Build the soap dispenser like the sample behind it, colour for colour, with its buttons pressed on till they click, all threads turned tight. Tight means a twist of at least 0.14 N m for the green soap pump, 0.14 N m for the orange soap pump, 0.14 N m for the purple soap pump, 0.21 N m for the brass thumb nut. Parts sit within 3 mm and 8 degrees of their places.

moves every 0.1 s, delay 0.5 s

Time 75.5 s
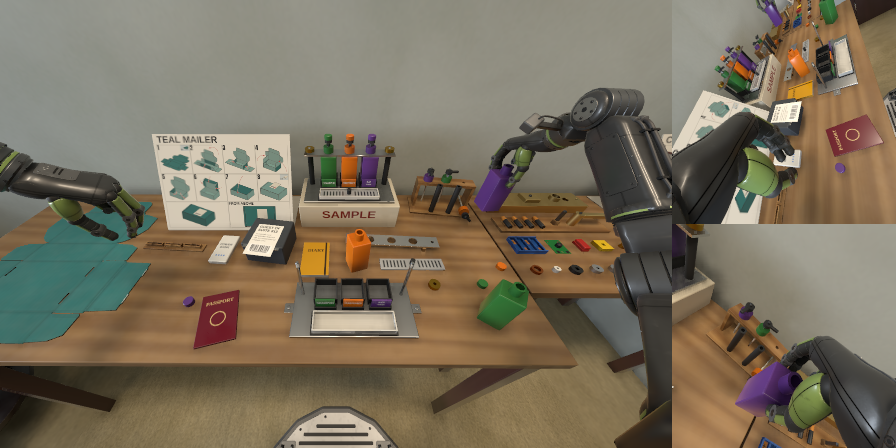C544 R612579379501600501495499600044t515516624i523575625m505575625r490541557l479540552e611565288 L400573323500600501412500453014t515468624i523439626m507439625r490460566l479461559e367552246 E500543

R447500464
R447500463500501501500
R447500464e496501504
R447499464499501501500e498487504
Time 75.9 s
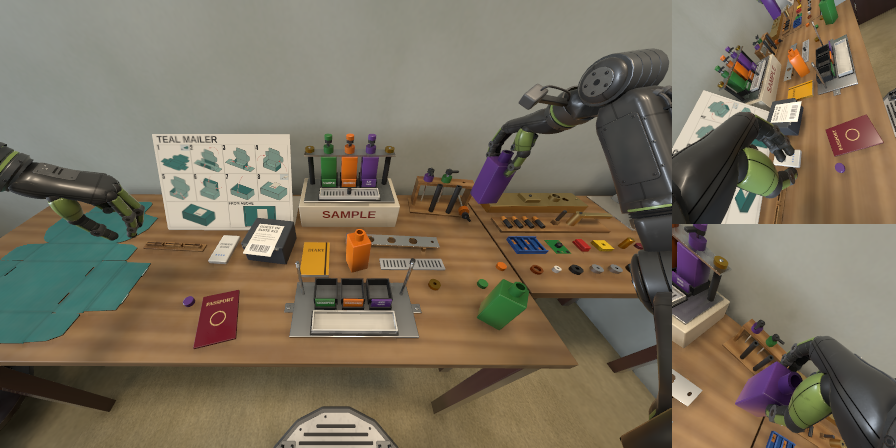C544 R598566370501600501496499600044t515516624i523575625m505575625r490542556l478542551e613562287 L400573323500600501412501453014t515468624i523439626m507439625r490460566l479461559e367552246 E500543

R447499464e501475503
R447499464499501501500e498468506
R448500464e491467510 Le500501501
R449500464500501501500e485465513
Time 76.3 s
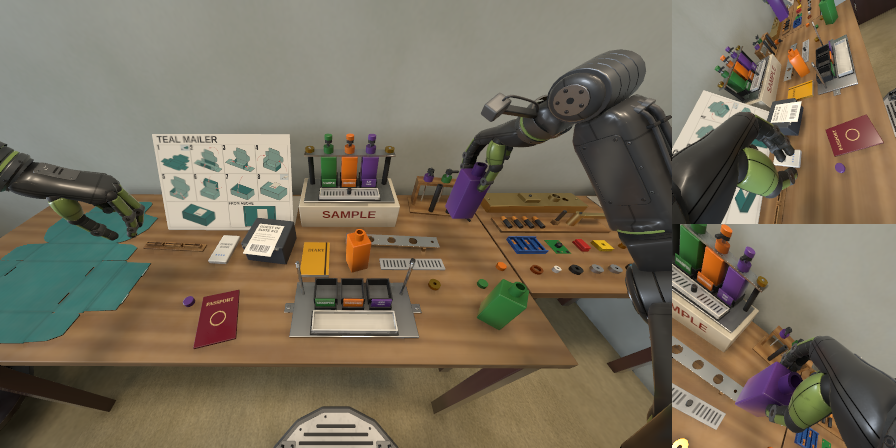C544 R575566355501600502498498600044t515516624i523575625m505575625r490542556l478542551e613566285 L400573323500600501412501453014t515468624i523439626m507439625r490460566l479461559e367552246 E500543

R455503469e485465511
R463509474499501500500e483474512
R472525480e486494512
R480541485
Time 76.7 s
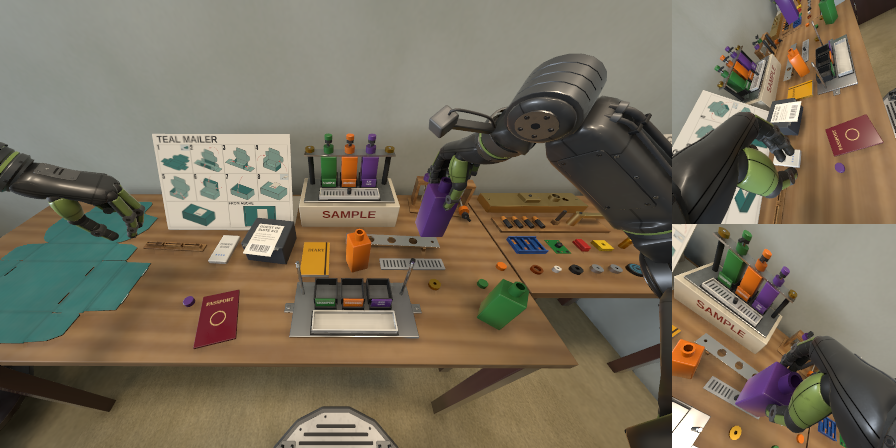C544 R551566340500600501500499600044t515516624i523575625m505575625r490542556l478542551e613557287 L400573323500600501411501453014t515468624i523439626m507439625r490460566l479461559e367552246 E500543

R489550490500500501500
R495552494
R499541497
R500526498
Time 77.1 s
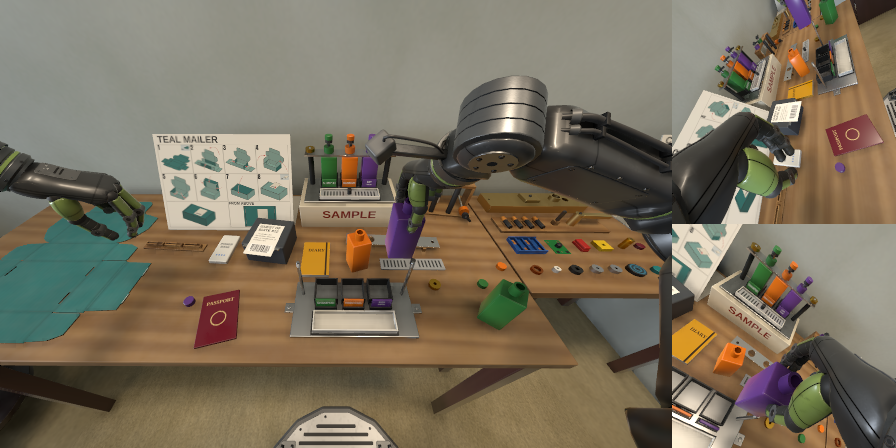C544 R533569327501600501501499600044t515516624i523575625m505575625r490542556l478542551e606543293 L401573323500600501411501453014t515468624i523439626m507439625r490460566l479461559e367552246 E500543

R500512499
hold
R501499499
hold
